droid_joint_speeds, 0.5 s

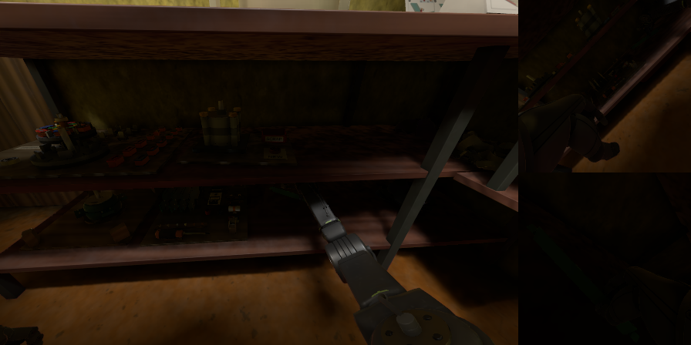R joints 39 39 0 59 2 -68 40, 585 -611 198, 7 -11 -99, 53 -84 13, 0, tips 13 35 102, 19 47 105, 5 45 104, -9 36 47, -18 35 43. L joints 125 80 -121 144 69 -47 39, 401 180 347, 14 -10 -98, -81 57 -18, 19, tips 13 -17 104, 13 -62 105, 6 -36 62, -8 -34 55, -18 -33 50. Torso joints 22. Base. Head -34 29. Camera 127 -52 719, 72 -50 -48, -57 -82 0

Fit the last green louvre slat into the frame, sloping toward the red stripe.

[0.00, 0.00, 0.00, 0.00, 0.00, 0.00, 0.00, 1.00, 0.000, 0.000, 0.000, 0.000, 0.000, 0.000, 0.000, 0.000, 0.000, 0.000, 0.000, 0.000, 0.000, 0.000, 0.000, 0.00, 0.00, 0.00, 0.00, 0.00, 0.00, 0.00, 0.75, 0.000, 0.000, 0.000, 0.000, 0.000, 0.000, 0.000, 0.000, 0.000, 0.000, 0.000, 0.000, 0.000, 0.000, 0.000, 0.000, -0.252, 0.151, 0.006, 0.00, 0.00]
